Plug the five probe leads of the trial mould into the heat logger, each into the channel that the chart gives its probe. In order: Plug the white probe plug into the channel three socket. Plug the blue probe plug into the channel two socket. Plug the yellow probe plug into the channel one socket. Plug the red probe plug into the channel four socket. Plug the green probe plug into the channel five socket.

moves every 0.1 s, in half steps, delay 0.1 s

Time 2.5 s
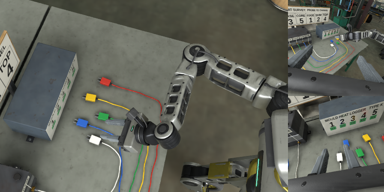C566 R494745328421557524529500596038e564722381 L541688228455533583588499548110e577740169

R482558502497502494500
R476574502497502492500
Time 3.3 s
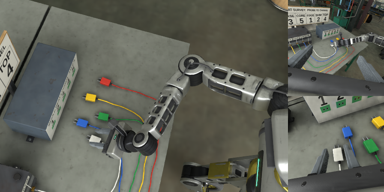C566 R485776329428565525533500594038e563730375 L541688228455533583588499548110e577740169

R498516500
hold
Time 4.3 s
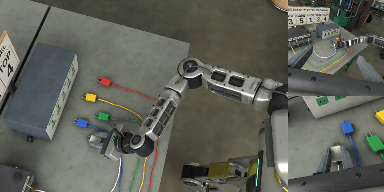C566 R484778329429566525533500594024e563732375 L541688228455533583588499548110e577740169

R491468509
R480462528500498500500
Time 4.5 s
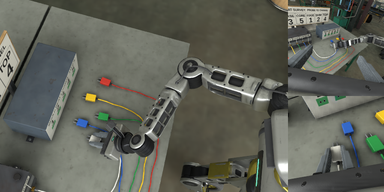C566 R484776329429566525533500594024e563730375 L541688228455533583588499548110e577740169

R474466547500494500500
R468476567500494500500
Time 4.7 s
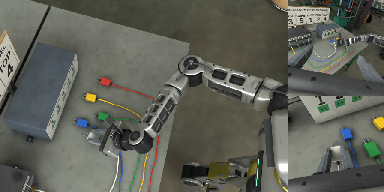C566 R481771335429566524531500595024e564727378 L541688228455533583588499548110e577740169

R467486577500492500500
R465488581500492500500
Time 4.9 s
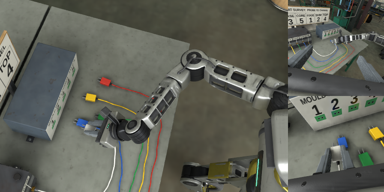C566 R477769343428566522528499596024e567726383 L541688228455533583588499548110e577740169

R465488581500492500500
R462490574500492500500
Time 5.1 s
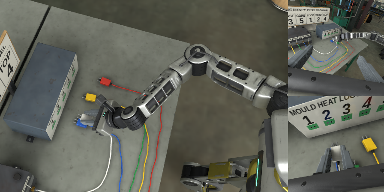C566 R473768352428566520526499597024e569724386 L541688228455532583588499548110e577740169

R461492560500494500500
R463496537
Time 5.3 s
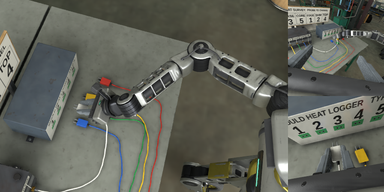C566 R469767359427566518523499597024e570723387 L541688228455533583588499548110e577740169

R469498515
R482500504
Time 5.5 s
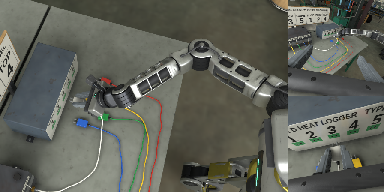C566 R465767361427566518523499597024e568723386 L541688228455533583588499548110e577740169

hold
hold
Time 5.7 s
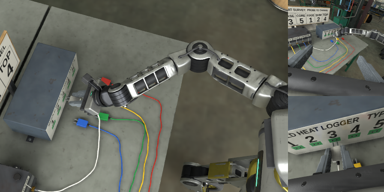C566 R465767361427566518523499597024e568723385 L541688228455533583588499548110e577740169

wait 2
R498500500
R494500503
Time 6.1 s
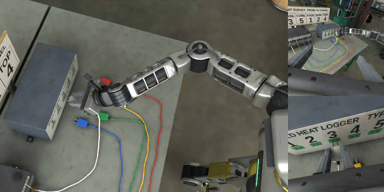C566 R464767361427566518523499597024e568723385 L541688228455533583588499548110e577740169

R492500503
R490500503
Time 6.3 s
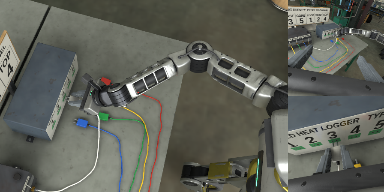C566 R464767361427566518523499597024e567723385 L541688228455533583588499548110e577740169

R490500503e491492493
R490500503
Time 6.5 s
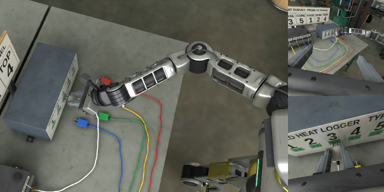C566 R463767362427566518523499597024e567722384 L541688228455533583588499548110e577740169

R488500503
R488500503
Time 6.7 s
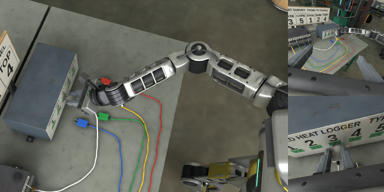C566 R462767362427566518523499597024e566722383 L541688228455532583588499548110e577740169

R486500503
R486500503
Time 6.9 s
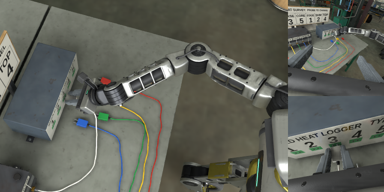C566 R461767362427566518523499597024e566722383 L541688228455532583588499548110e577740169

R484502505
R482502506
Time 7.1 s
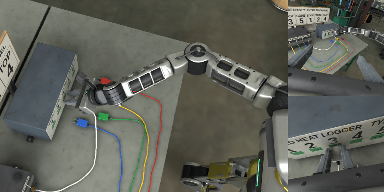C566 R460767362428567518523499597024e565722382 L541688228455532583588499548110e577740169

R492500503
R498500502
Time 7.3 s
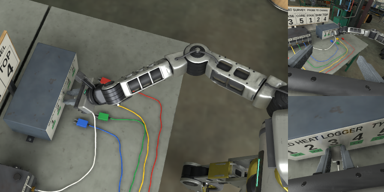C566 R460767362428567518523499597024e565722382 L541688228455532583588499548110e577740169

R500500500
R500500500
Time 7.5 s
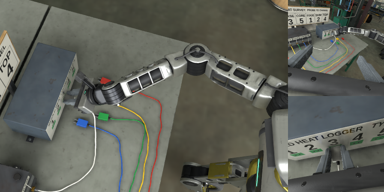C566 R460767362427566518523499597024e565722382 L541688228455533583588499548110e577740169

hold
R500500500
hold
R500500500500500500515
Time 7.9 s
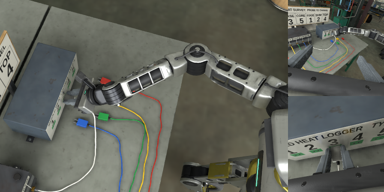C566 R460767362427566518523499597024e565722382 L541688228455533583588499548110e577740169

hold
hold
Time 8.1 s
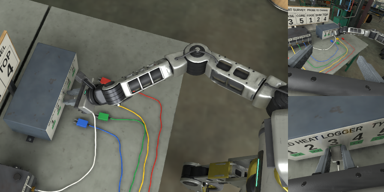C566 R460767362427566518523499597039e565722382 L541688228455533583588499548110e577740169

hold
R504494500
R514480497
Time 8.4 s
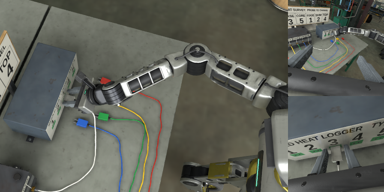C566 R460767362427566518523499597039e565722383 L541688228455533583588499548110e577740169

R527470488
R541476468
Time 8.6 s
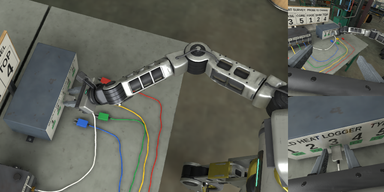C566 R462764362427566518523499597039e567720385 L541688228455533583588499548110e577740169

R552486449500502502500
R557498437500504502500
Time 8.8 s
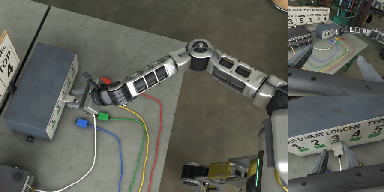C566 R469762356427566518523500597039e568720387 L541688228455533583588499548110e577740169

R554506435500504502500
R543506446500504502500
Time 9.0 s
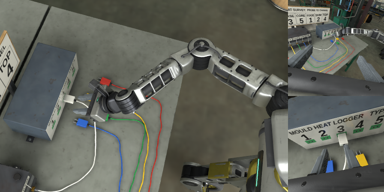C566 R473762350426565519525500597039e568722386 L541688228455533583588499548110e577740169

R529504465
R515504485
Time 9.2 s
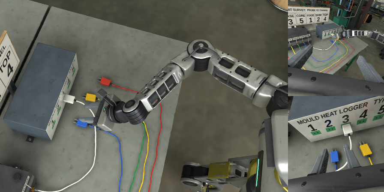C566 R477762345426564520526500597039e568723386 L541688228455533583588499548110e577740169

R504502496e498492500
hold
